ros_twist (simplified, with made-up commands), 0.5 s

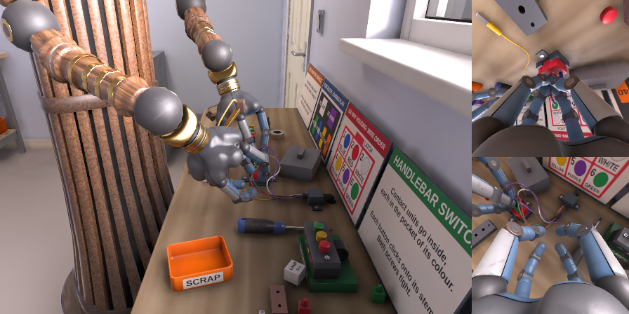R 541 143 906, -3 70 -71, 72 -48 -50, 37, tips 0 -28 179, 28 0 179, 0 28 179, -28 0 179. L 422 246 893, 44 11 -89, -78 53 -32, 1, tips 0 7 179, 10 -2 180, -2 -13 180, -12 0 180. Base. Camera 1069 -254 1275, -75 51 -43, 57 82 -1

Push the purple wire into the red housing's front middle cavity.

right_twist: {linear: {x: -0.001, y: 0.000, z: 0.000}, angular: {x: 0.00, y: 0.00, z: 0.00}}
right_gripper: {position: 0.037}
right_thumb: {thumb_x: 0.000, thumb_y: 0.000, thumb_z: 0.000}
right_index: {index_x: 0.000, index_y: 0.000, index_z: 0.000}
right_middle: {middle_x: 0.000, middle_y: 0.000, middle_z: 0.000}
right_ring: {ring_x: 0.000, ring_y: 0.000, ring_z: 0.000}
left_twist: {linear: {x: 0.001, y: -0.001, z: -0.030}, angular: {x: 0.00, y: 0.00, z: 0.00}}
left_gripper: {position: 0.000}
left_thumb: {thumb_x: 0.000, thumb_y: 0.000, thumb_z: 0.000}
left_index: {index_x: 0.000, index_y: 0.000, index_z: 0.000}
left_middle: {middle_x: 0.000, middle_y: 0.000, middle_z: 0.000}
left_ring: {ring_x: 0.000, ring_y: 0.000, ring_z: 0.000}
cmd_vel: {linear: {x: 0.000, y: 0.000}, angular: {z: 0.000}}
